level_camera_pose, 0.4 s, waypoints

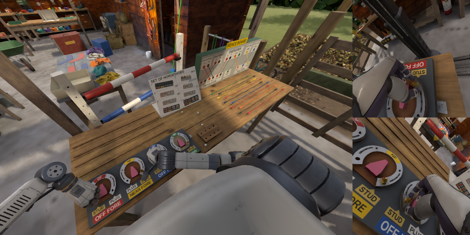R -119 664 256, 1 100 1, -69 0 73, 10, tips 15 29 124, 15 66 125, 6 42 72, -10 40 63, -21 39 58. L -386 663 73, 0 100 0, -88 0 48, 11, tips 15 -28 125, 16 -65 126, 6 -43 73, -10 -40 65, -22 -39 58. Base. Camera 1574, 0 75 67, 100 0 0
R470666314501600501431500573010t500500500i500500500m500500500r500500500l500500500 L403666268500600500412500548011t500500500i500500500m500500500r500500500l500500500 B500500500

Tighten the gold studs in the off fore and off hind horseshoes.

R470666314500600500401500489011m500501503r500500503l500500502 L403666268500600500408500460011t500499500m500500501r500500501l500500501
